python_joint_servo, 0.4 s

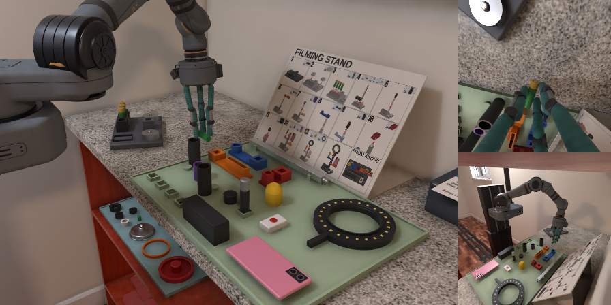R joints 32 -66 58 76 -23 58 56, 566 136 935, -1 -12 -99, 53 84 -11, 27. Torso joints 867. Camera -2 -810 1386, 52 74 -43, 82 -57 -1
arm.servo_j([0.553, -1.149, 1.015, 1.333, -0.398, 1.021, 0.970])
arm.gripper.move(0.027)
torso.move(0.867)

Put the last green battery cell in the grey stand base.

arm.servo_j([0.491, -1.133, 0.985, 1.365, -0.462, 1.109, 0.821])
arm.gripper.move(0.020)
